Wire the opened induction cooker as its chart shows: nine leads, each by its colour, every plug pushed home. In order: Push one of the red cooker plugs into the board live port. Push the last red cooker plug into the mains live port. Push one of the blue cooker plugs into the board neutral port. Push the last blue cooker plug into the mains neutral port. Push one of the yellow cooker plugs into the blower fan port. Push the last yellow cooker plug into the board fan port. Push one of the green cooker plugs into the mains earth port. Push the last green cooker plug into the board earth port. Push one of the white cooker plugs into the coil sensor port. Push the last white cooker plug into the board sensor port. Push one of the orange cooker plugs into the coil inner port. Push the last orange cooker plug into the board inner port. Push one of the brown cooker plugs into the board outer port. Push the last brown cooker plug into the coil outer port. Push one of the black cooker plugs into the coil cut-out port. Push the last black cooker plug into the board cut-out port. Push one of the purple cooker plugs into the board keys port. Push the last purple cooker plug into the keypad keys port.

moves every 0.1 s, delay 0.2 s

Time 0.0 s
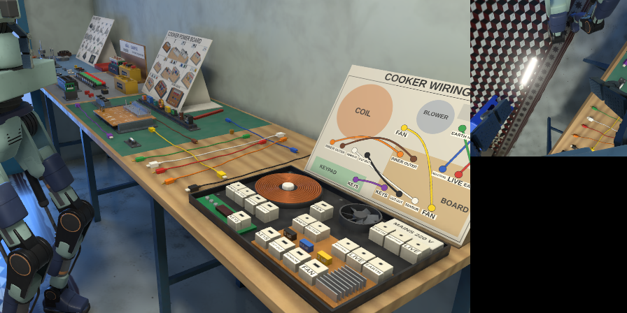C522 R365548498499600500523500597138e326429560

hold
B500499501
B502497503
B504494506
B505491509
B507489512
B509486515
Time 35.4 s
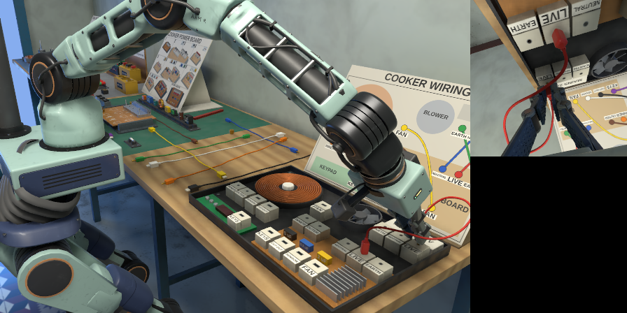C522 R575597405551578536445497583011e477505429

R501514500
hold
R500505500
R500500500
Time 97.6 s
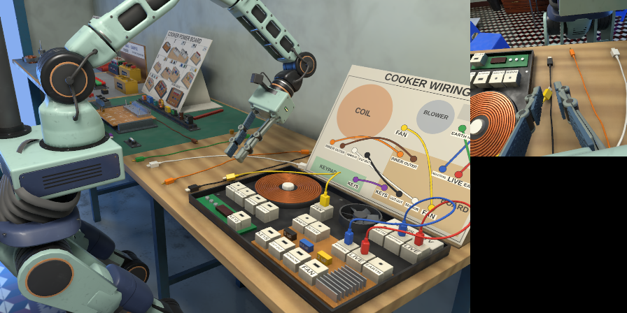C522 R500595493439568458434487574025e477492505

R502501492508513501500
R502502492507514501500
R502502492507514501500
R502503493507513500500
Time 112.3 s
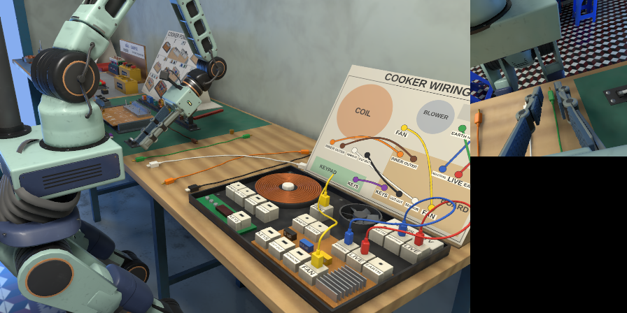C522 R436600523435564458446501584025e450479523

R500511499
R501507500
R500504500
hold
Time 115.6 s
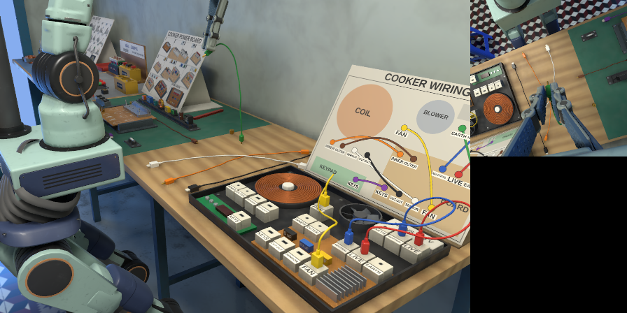C522 R484532534482597486452504588011e425456490

R507481467504494495500
R506483452501494501500
R505485447499495504500
R505487447498496505500
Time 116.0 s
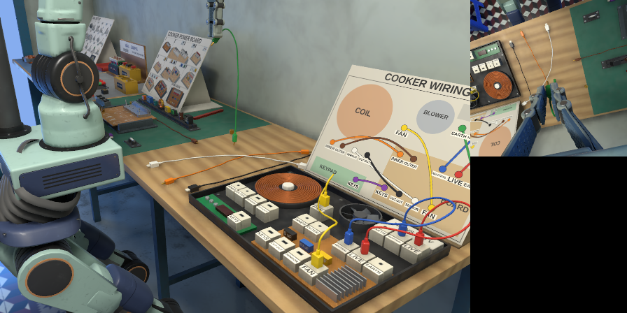C522 R487524527497600493445505584011e417453480

R507489445499497505500
R511493446499497504500
R515498446500497502500
R519504449500498500500
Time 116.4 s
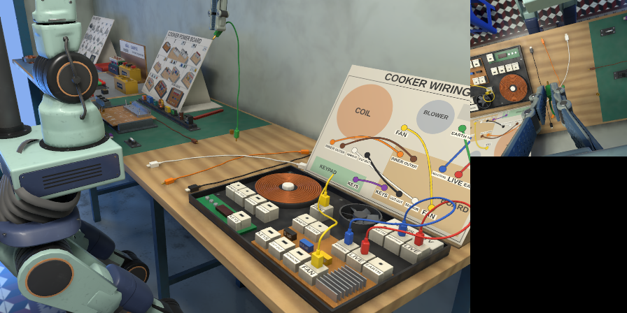C522 R490519504491599492440501580011e415453476

R523508450501499498500
R527512453502500497500
R529516456503500495500
R531519460504501494500
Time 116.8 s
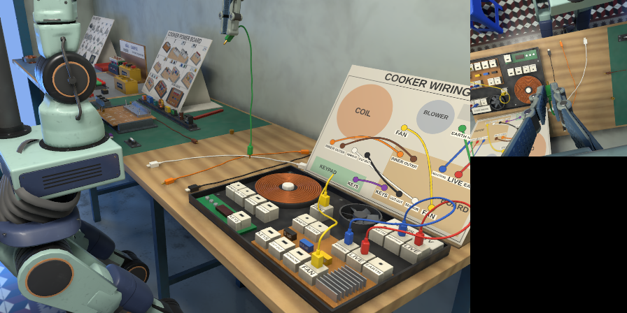C522 R499521481491599494438499579011e419453476

R532521463504501493500
R534523466504502492500
R533524470504502491500
R532524473504502491500
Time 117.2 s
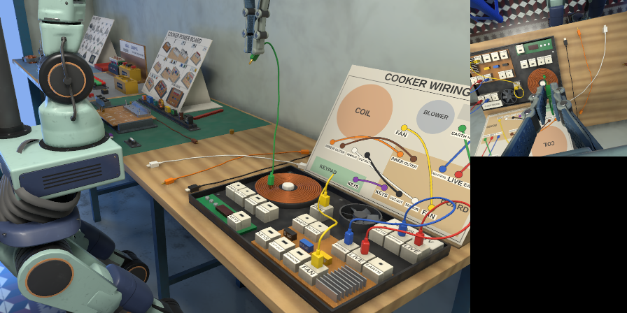C522 R512529464498600501439498579011e428455477

R531523476504502491500
R531523478504502492500
R529523479504503492500e524508500
R527522481504503492500
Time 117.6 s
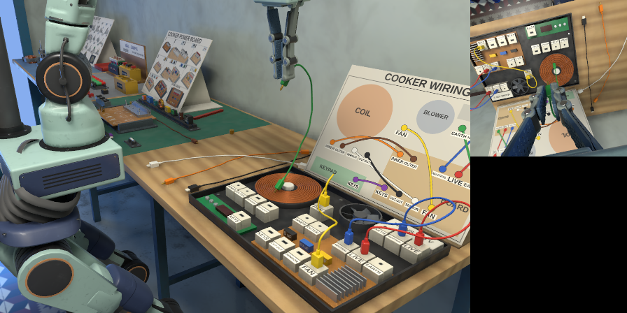C522 R526539453510599508441499581011e438458476

R526521482504502492500
R526521481504503492500
R526521482504503492500
R526521482503503492500
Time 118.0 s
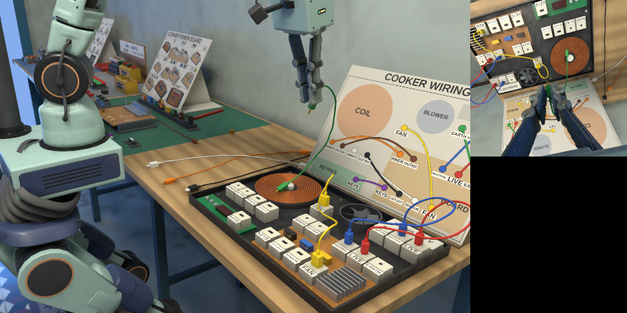C522 R537549444520597514444500583011e448462474

R527522481503504492500
R527523481504504492500
R527524480505505491500
R527525479505507490500
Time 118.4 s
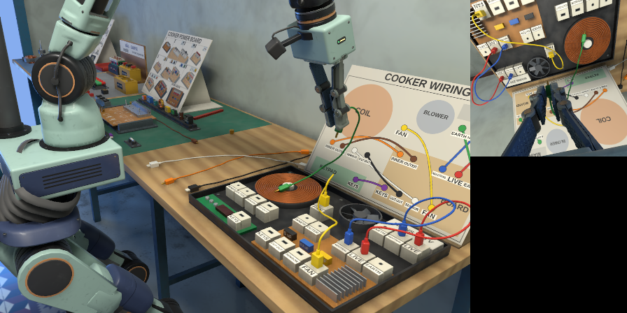C522 R548558435531593518448501586011e458467469

R526528478505509489500
R521528481505512489500
R514526486505514489500
R509527491504514490500
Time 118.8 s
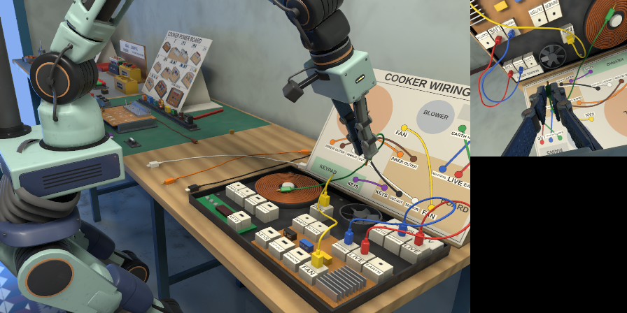C522 R559570426546587520458501591011e465473461

R507533494503514492500
R506536496502512495500e509510492
R505532498502508496500e511511493
R504524500501504498500e509510493
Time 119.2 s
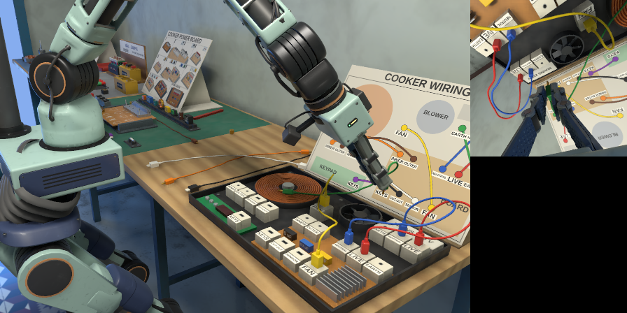C522 R563583421560579514477500597011e467476456

R503517500500502499500e506507495
R501510501
R500504501500501500500
R500500500
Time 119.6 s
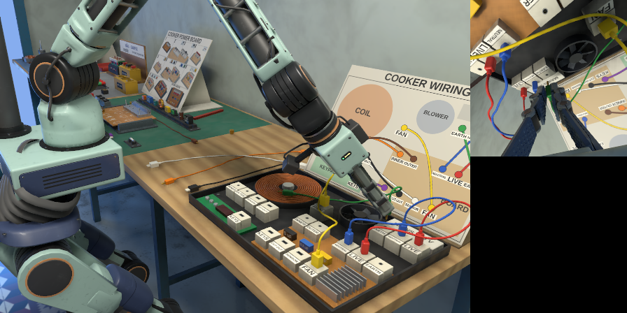C522 R564593421563577511483500598011e470479454

hold
hold
hold
R500504501500500499500
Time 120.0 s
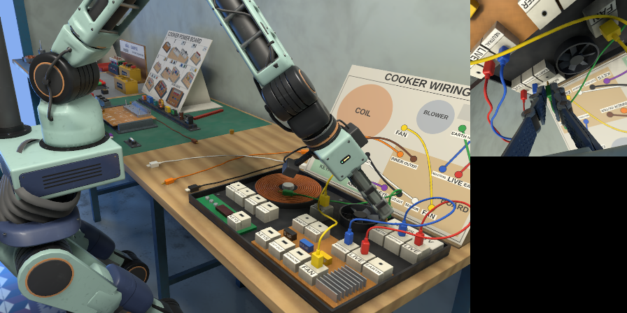C522 R564593421563577511483500599011e470479454

R500507501
R501507500
R501505501501500500500
R500505501
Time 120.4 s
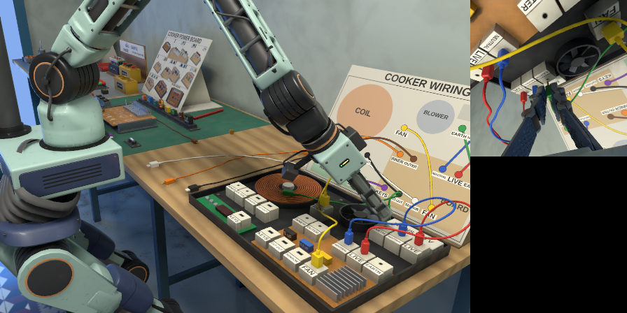C522 R564595421563577511483500599011e470480453

R500505500
R500507500
R500510500
R500513500
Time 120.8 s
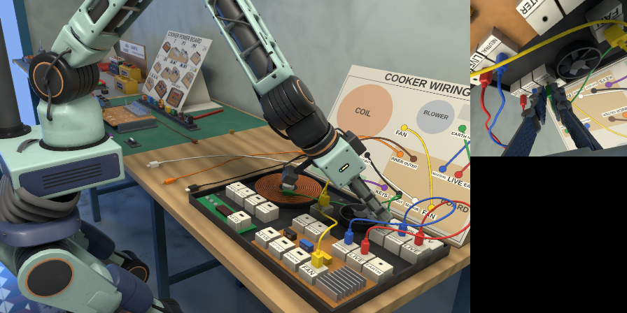C522 R564597421564576511483499599011e471481452

R501514500
R501513500
R501508500
R501504500
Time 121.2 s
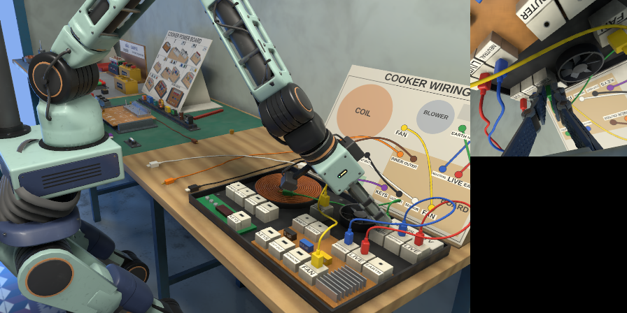C522 R564599421565575512483499599011e472482451

R500499500
hold
R500499500
hold
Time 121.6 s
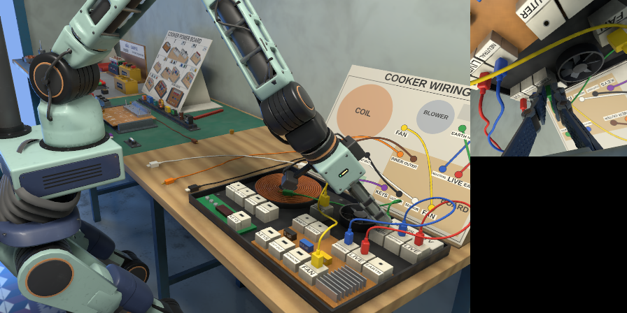C522 R564598421563577511483499599011e472482452

hold
hold
R500499500500500500514
hold
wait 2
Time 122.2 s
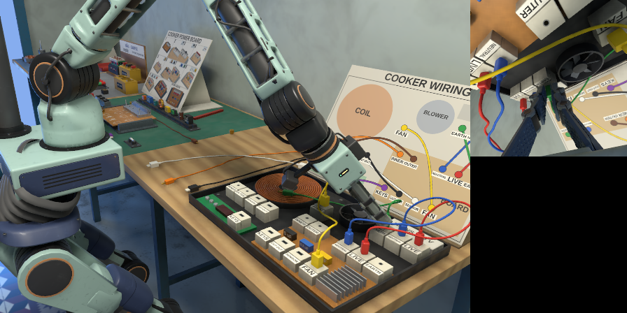C522 R565598421563577511483499599016e472482452

R499499500
R493492499
R486483497500500499500
R480473496500501498500
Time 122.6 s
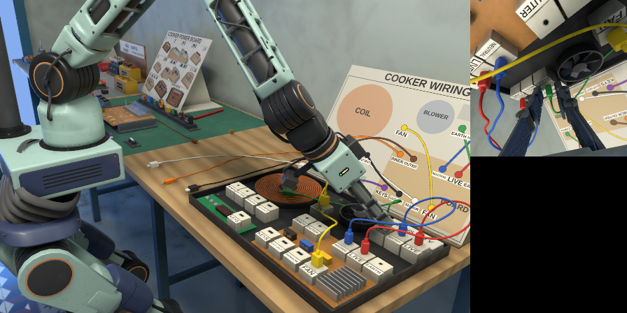C522 R564598421563577511483499599025e471481452

R477467496500501498500
R476459497501500498500
R477454497
R477451500502499501500
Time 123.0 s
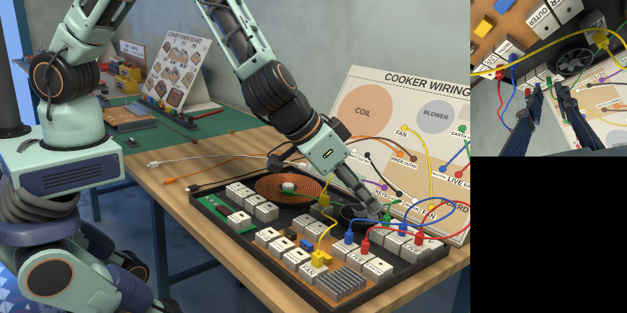C522 R555585420566575510484500599025e459471454

R476451505504500504500
R471456510509501507500
R468463515512501510500
R469473520513502513500
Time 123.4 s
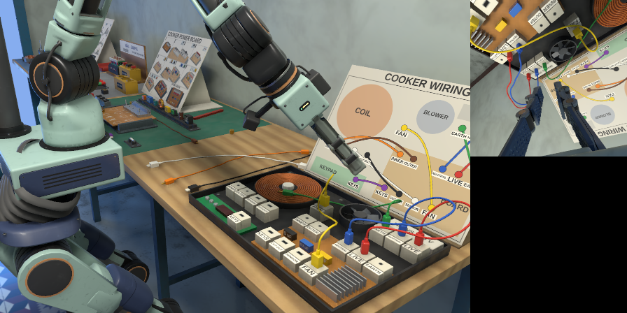C522 R545564420564576514485495599025e444461461

R472481523511504516500
R480490524508506517500
R487497525505507518500
R493503524503507519500
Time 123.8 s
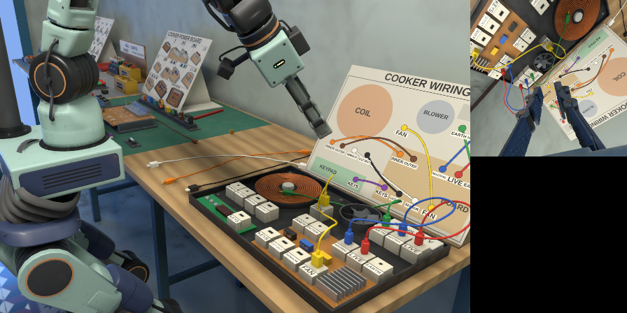C522 R532553429550584524493477597025e437457465

R497507523502507519500
R501509522501508518500
R502510522500508517500
R503511521501508518500
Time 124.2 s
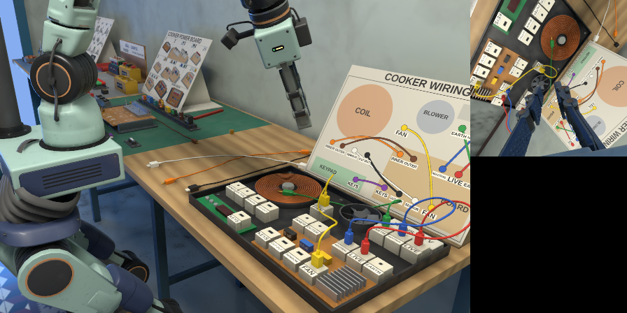C522 R529554439528593523511474596025e442459469

R503512519501508518500
R504513517502507517500
R503513516502507517500
R504514514502507518500
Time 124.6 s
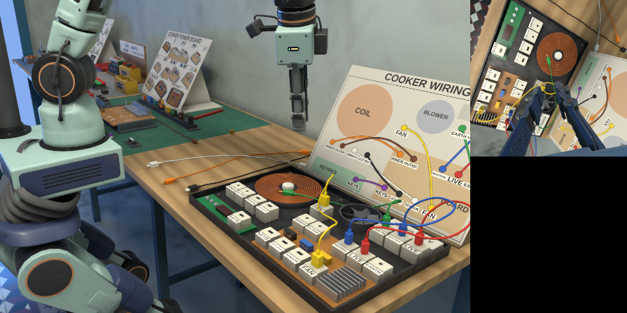C522 R530559447505598521529479593025e454465473

R505514513503507518500
R505515511504506517500
R505516508503506517500
R505518506503506518500
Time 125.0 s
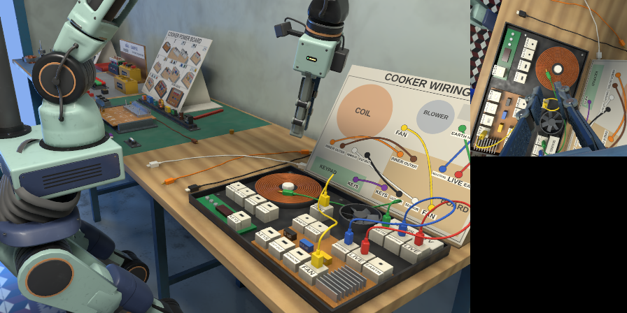C522 R532565453481595525544486589025e470477473

R505521505504506518500
R505525505504505517500
R504528505504505515500
R502531505504505512500
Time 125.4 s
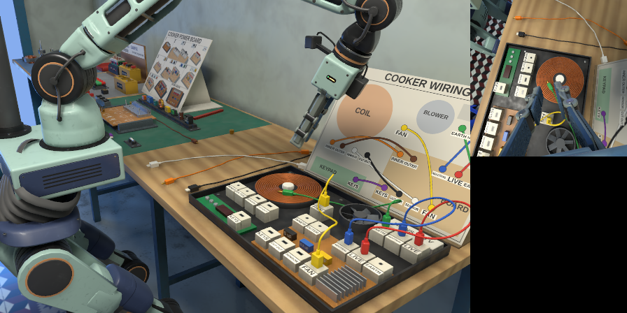C522 R534573456459586531554495584025e486496468

R500530504503504508500
R500524503
R500516502501501501500
R499508501
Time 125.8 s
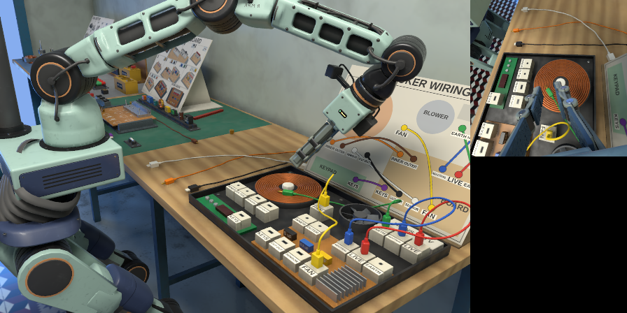C522 R535586458448577538559501580025e493510464

hold
hold
hold
R500501500499496500500
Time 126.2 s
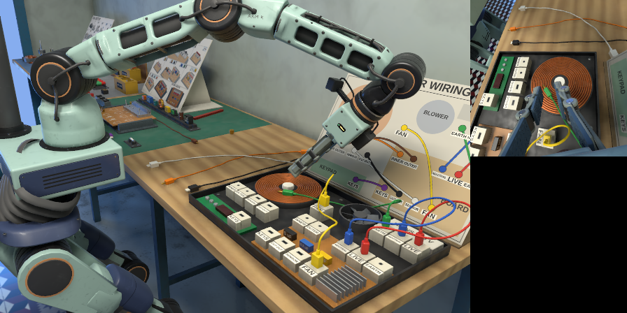C522 R535589458448576538560501580025e493511464

R498502500499493500500
R497503501500491500500
R497504501500489500500
R496506501500487500500
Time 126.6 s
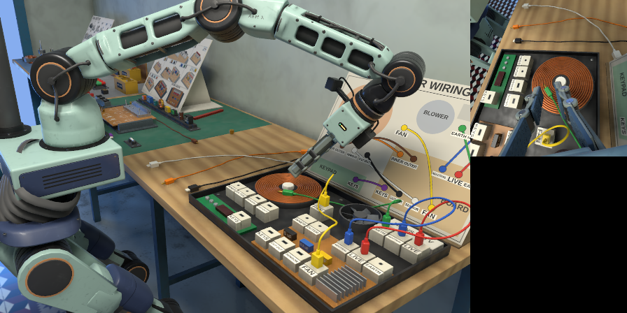C522 R534589458445577534554501584025e493512466

R496509502500486500500e504507514
R496514502500487500500
R497517501500489500500
R497518500500492500500
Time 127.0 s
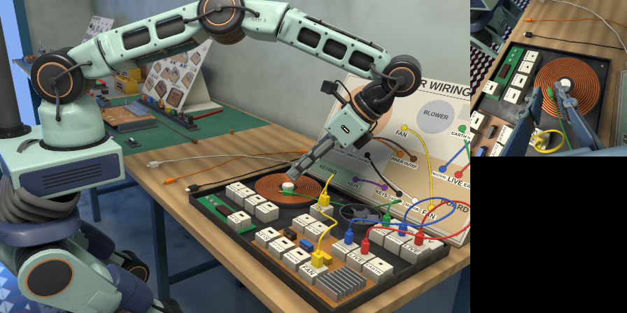C522 R533593459440576523537501593025e495515471

R498518500499494500500
R500514500
R501509500
R500505500
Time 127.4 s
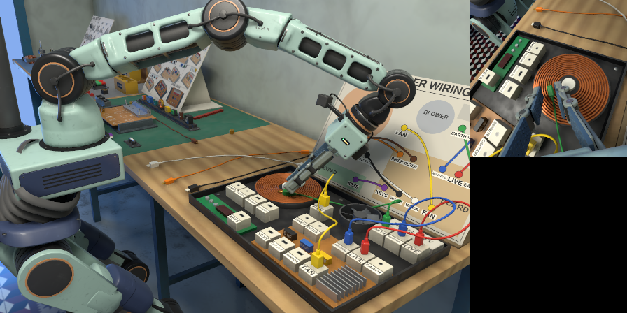C522 R531600459437576516526501596025e496518473

hold
hold
hold
R500499499500500500475
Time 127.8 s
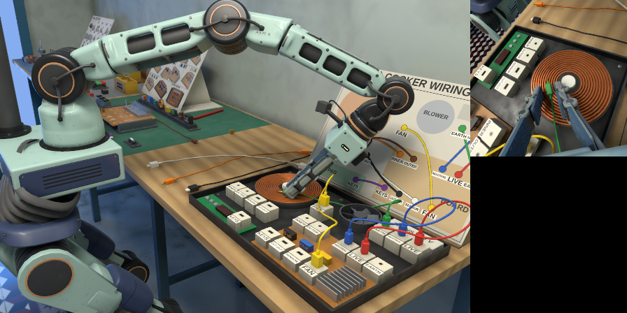C522 R532602459438577516526501596025e496519473

hold
R500500500
hold
hold
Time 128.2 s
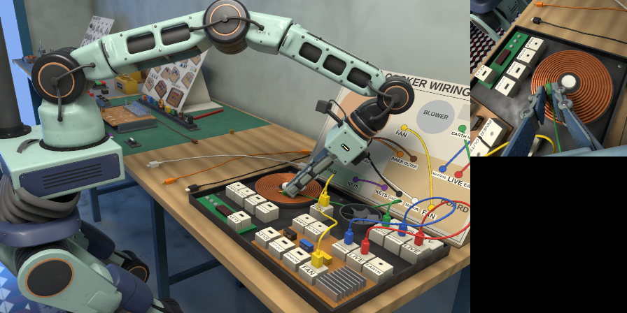C522 R532602459438577516526501596011e496519473

hold
R500499500
R503491502501499498500
R508482505501498496500
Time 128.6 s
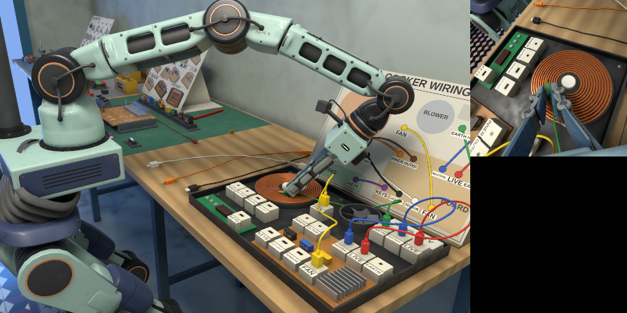C522 R532602459438577516526501596011e496519473

R516478510502497492500
R523478515503495488500
R529479518504494485500
R531480519505494484500
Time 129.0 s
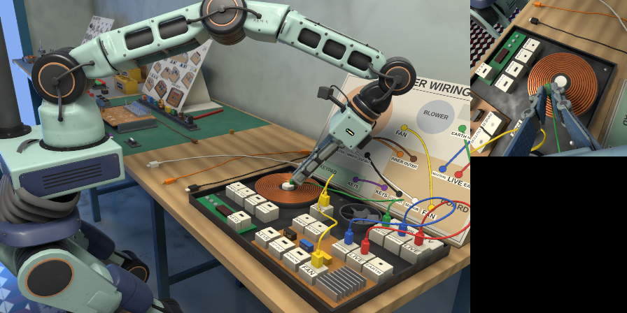C522 R538593463446583515521496598011e494512474

R530478513506493484500
R527475506506492484500
R523471498506491484500
R519468492506490484500
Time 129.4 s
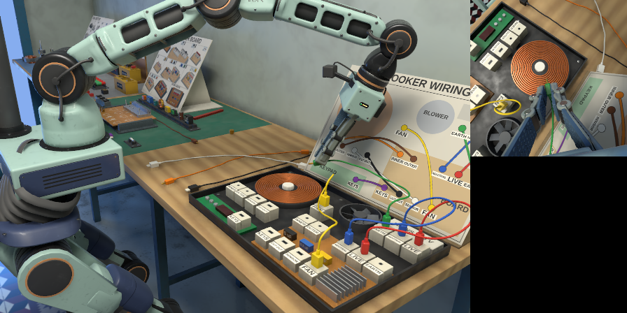C522 R551584469465592518508484598011e491504475

R514465485506489485500
R510465479506489486500
R507471471505490485500
R503479464504491484500
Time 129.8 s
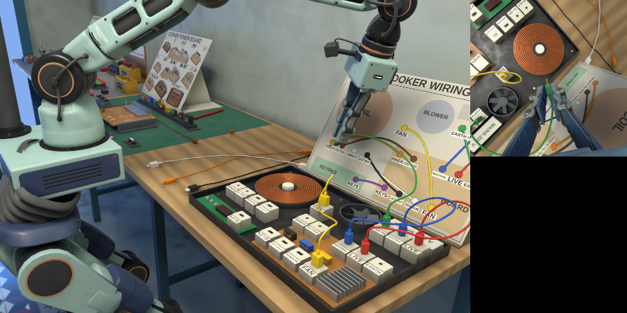C522 R557569463483596522488475596011e485494470

R499487458503492483500
R497494454502494482500
R495500451502495482500
R493503450501496482500e478483480
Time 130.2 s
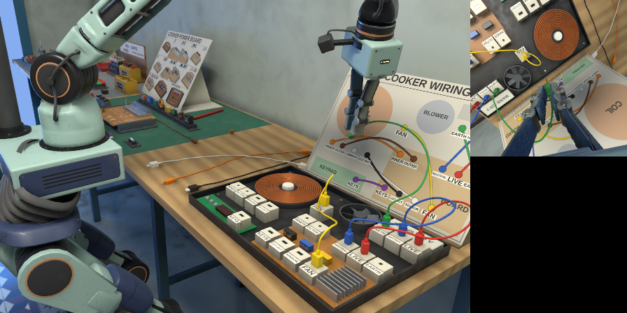C522 R558563446505596527470476592011e475482462

R492507448501496481500e479487479
R491510448501497481500e480491474
R490512447501497482500
R489513448501496482500
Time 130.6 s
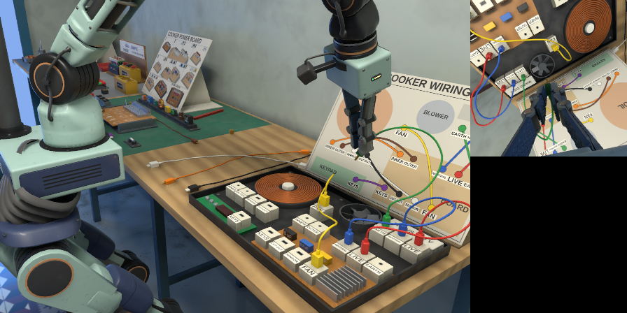C522 R555566423529591531459483589011e466477451

R490516449502496481500
R490517449503496481500
R490521451503495482500
R491524455503495484500
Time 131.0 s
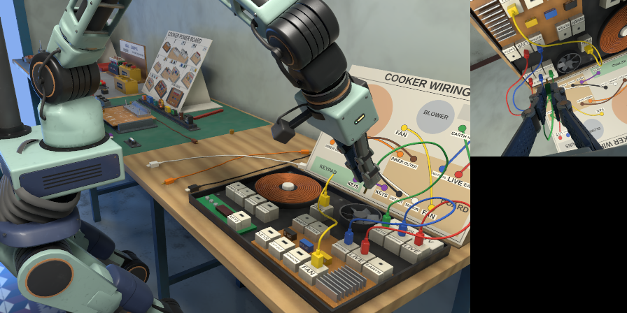C522 R550572401550578536450492586011e460481434

R496532469502497488500
R502537485501499493500
R510532500500500497500
R515523508
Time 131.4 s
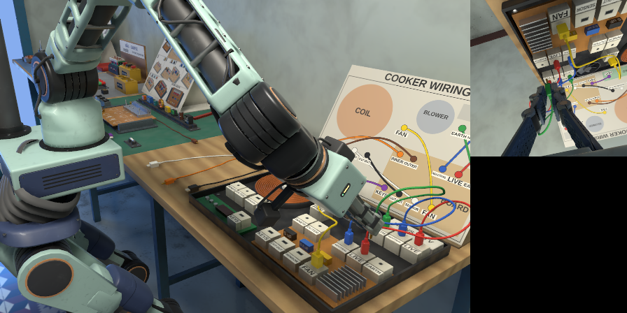C522 R549586387562566542445498583011e459494418

R514513510
R510506507
R505502503
R501501501
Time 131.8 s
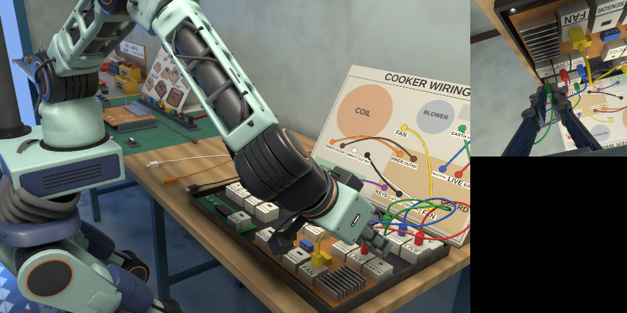C522 R554592391562566542445499583011e462498417

hold
hold
hold
hold
